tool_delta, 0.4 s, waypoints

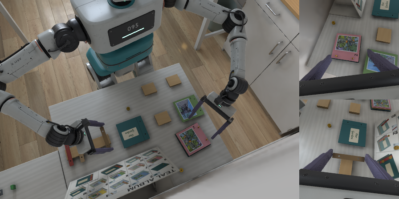R -172 958 259, 50 84 22, 40 0 -92, 115. L 276 957 315, -38 84 -38, -70 1 71, 128. Base. Camera 1024, 3 90 43, 100 -3 0

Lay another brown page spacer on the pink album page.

R623521579501500497491 L489540490527502459500 B500500500
